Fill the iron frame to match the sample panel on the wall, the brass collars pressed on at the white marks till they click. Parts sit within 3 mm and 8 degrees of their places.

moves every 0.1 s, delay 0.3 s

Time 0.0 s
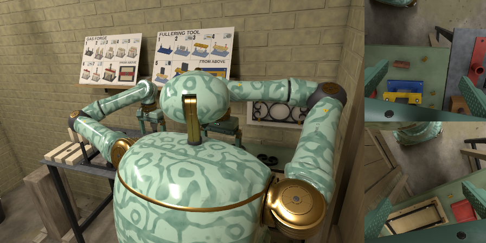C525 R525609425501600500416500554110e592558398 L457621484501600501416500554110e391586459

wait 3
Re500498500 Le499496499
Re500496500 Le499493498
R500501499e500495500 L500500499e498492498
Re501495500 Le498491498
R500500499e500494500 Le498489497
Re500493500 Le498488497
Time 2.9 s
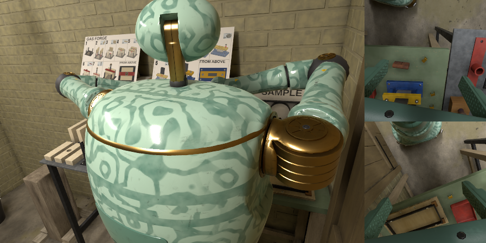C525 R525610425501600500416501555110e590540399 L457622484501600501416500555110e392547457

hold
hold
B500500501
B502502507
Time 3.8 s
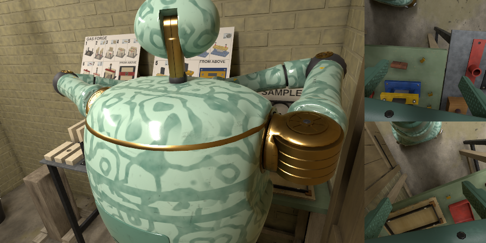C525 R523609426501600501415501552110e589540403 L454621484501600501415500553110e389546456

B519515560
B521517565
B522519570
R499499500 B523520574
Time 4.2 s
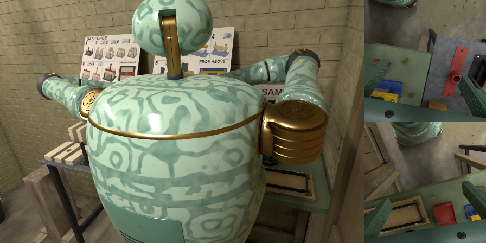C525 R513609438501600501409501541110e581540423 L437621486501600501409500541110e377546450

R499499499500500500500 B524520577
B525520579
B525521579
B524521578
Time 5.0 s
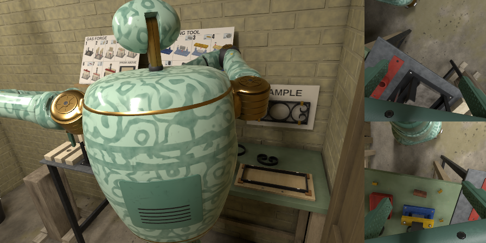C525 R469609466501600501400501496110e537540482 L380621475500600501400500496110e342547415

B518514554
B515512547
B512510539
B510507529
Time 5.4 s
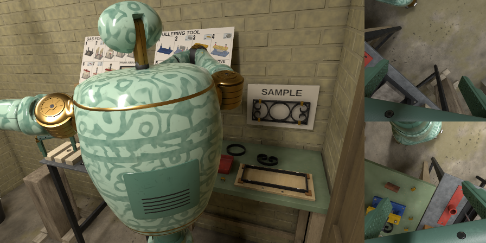C525 R446609471500600501403501476110e510540501 L357621461500600501403500476110e332547395

B507505520
B503502510
hold
hold
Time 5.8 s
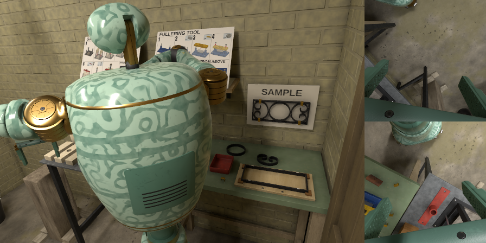C525 R431609471500600501407501463110e489540510 L344621450500600501407500463110e328547381

hold
hold
R501499492496501499500
R507497466485503497500
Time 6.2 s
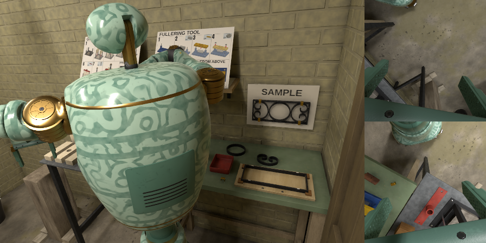C525 R431609471500600501407501462110e489540510 L343621450500600501407500462110e328547381

R507497467486503498500
R503498487494502499500
hold
hold
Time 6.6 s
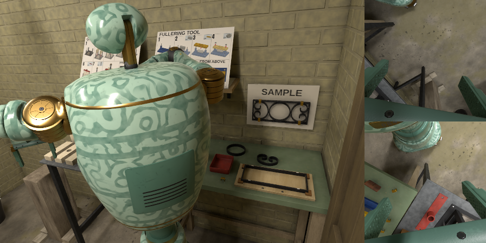C525 R432609465502600491407499464110e489543510 L343621450500600501407500462110e328547381

hold
R481488482481511504500
R461474467462524508500
R455464473454529507500
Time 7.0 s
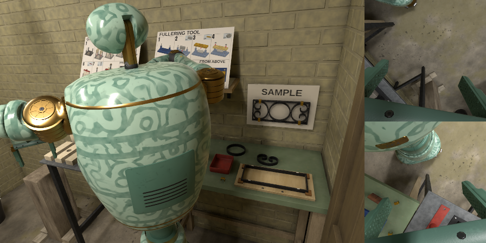C525 R433609461503599486406498466110e489545511 L343621450500600501407500462110e328547381

R457458484451529506500
R460455494449529505500
R464453503447528504500
R470452511447525503500
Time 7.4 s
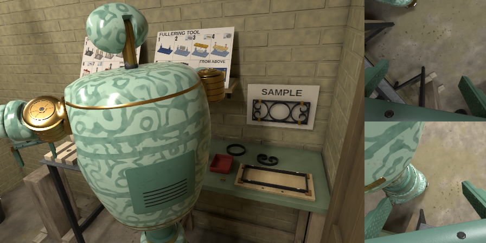C525 R417597450482577438402482506110e494568512 L343621450500600501407500462110e328547381

R477453517447523503500
R484453522447521503500
R493454526447519504500
R504456532446517505500
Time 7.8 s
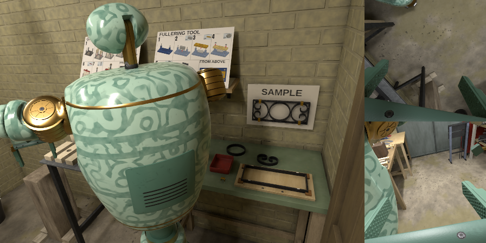C525 R404579451454523414412498547110e498589506 L343621450500600501407500462110e328547381

R515459540445515505500
R527468550445514506500
R538480560445513506500
R549498569445513506500
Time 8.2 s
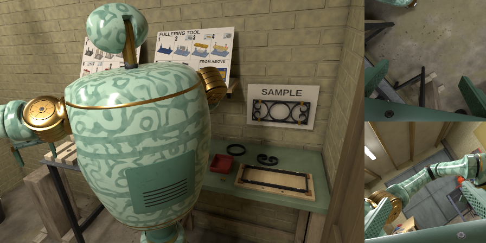C525 R400559462432460439427540556110e503613488 L343621450500600501407500462110e328547381

R559518574445513506500
R568541574445513505500
R576560571445514504500
R584576564446516504500
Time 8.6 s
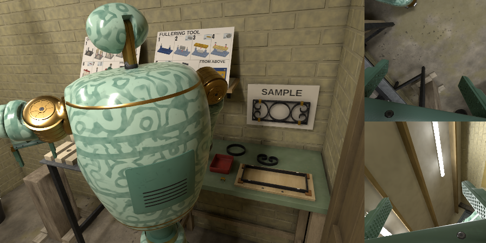C525 R415551488428430502432570522110e512628464 L343621450500600501407500462110e328547381

R591587555447518504500
R600593541449520505500e539488453
R608595527450523506500e537484458
R614590511452527508500e529482460
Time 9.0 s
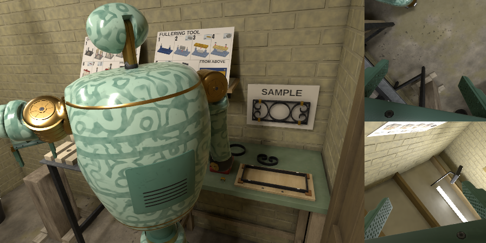C525 R446575520437458565430567476110e529632440 L343621450500600501407500462110e328547381

R617582495454531510500e521482464
R616572477456535512500e513484466
R613562460459537514500
R605551442462540515500
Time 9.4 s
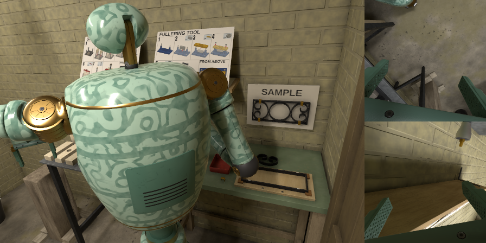C525 R499620534470524592412530463110e550622418 L343621450500600501407500462110e328546381

R594540427465542515500
R580528413468542515500
R567518404470541514500e505472465
R554507400472540512500e503469465
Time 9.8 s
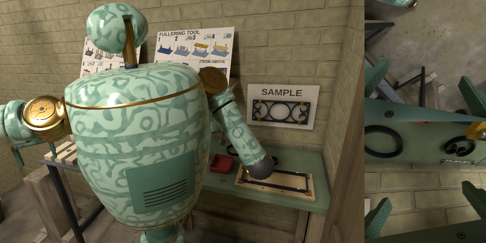C525 R541644519501568573400501500110e554616407 L343621450500600501407500462110e328547381

R541498405476536509500e484485472
R522497440485522505500e481500486
R506499479e493503498
Re500501502
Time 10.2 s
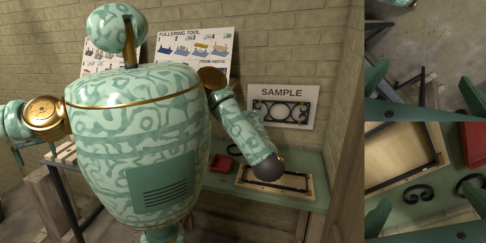C525 R572653480515594529420494559110e554605391 L343621450500600501407500462110e328546381

R501500500
hold
R501501501
R504504509499499501500
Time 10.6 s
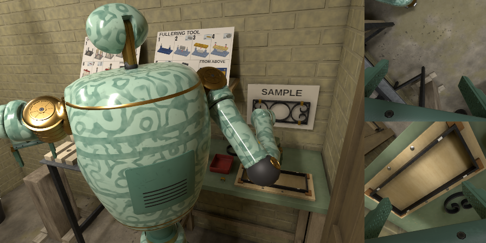C525 R578652465515598514432499574110e549605388 L343621450500600501407500462110e328547381

R508508519498498502478
R513513530498497503500
R517517539497496503460
R518519544496494504471e528512549
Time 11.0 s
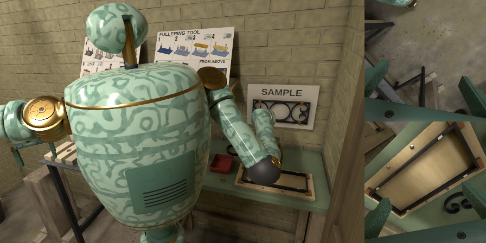C525 R579653468514598513432500573110e553606392 L343621449500600501407500462110e328547381

R518519545496493504474
R518519545496493504500
R518519545496493504500
R518519544496494504500
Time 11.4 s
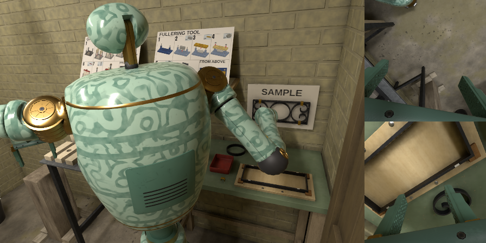C525 R585660483508599509427500568059e563610407 L343621450500600501407500462110e328547381

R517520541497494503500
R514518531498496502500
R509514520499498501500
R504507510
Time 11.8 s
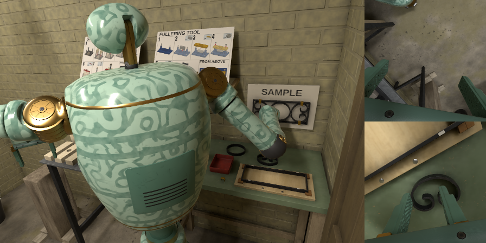C525 R593668503501600502421500561042e571611431 L343621450500600501407500462110e328547381

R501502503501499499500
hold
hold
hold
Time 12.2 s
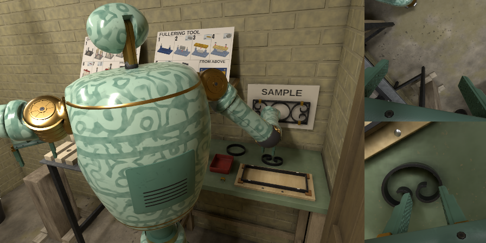C525 R597674513499600499418500557042e572610445 L343621450500600501407500462110e328547381

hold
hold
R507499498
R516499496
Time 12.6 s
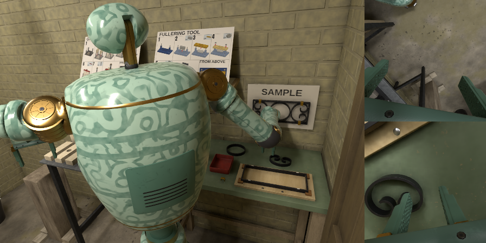C525 R597675513500600500418500557042e571610445 L343621450500600501407500462110e328547381

R526499493
R532498492500501500500
R529498493
R520499495
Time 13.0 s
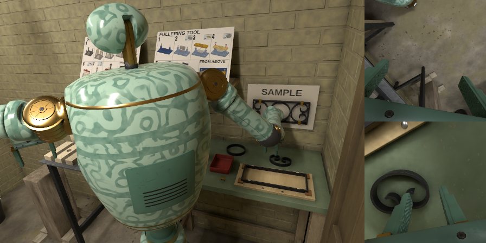C525 R602674512500600500418500557042e572609445 L343621450500600501407500462110e328547381

R510499497
R503499499
hold
hold
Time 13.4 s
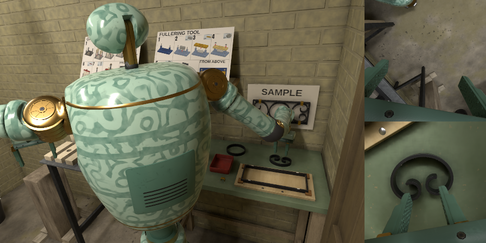C525 R613674509499600500418499558042e575606448 L343621450500600501407500462110e328547381

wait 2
R500506499
R499512499
R500515499
R500516500
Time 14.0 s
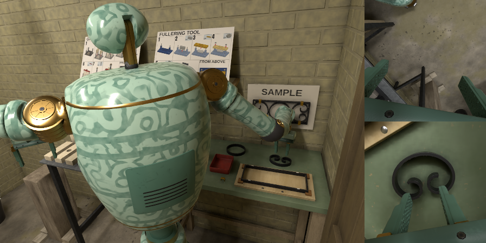C525 R613674509500600500418500558042e575606448 L343621450500600501407500462110e328547381

R500514500
R500511500
R500506500
hold
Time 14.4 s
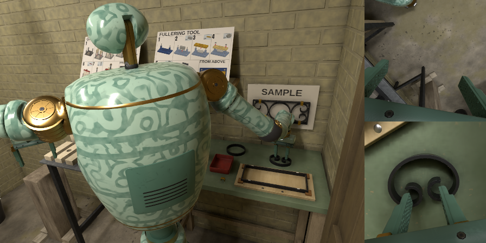C525 R613681509500600500418500558042e574607451 L343621450500600501407500462110e328547381

hold
R500500500500499500460
R500500500500499500460
R500499500500500500469
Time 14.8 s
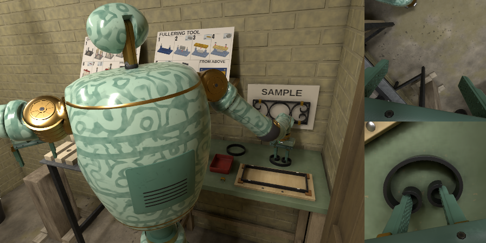C525 R613683509500600500418500558042e573607451 L343621450500600501407500462110e328547381

hold
hold
hold
hold
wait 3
